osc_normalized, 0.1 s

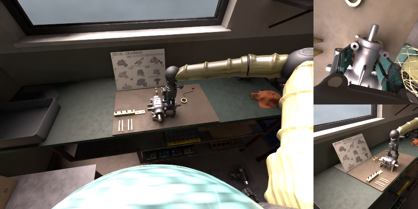R 694 -103 100, 0 2 -100, -99 -11 0, 70. Base. Head -2 49. Camera 129 -3 736, 66 -2 -75, -3 -100 0

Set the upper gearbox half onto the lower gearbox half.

[0.004, 0.005, 0.001, 0.002, 0.001, -0.007, 0.29, 0.000, 0.000, 0.000, 0.000, 0.000]
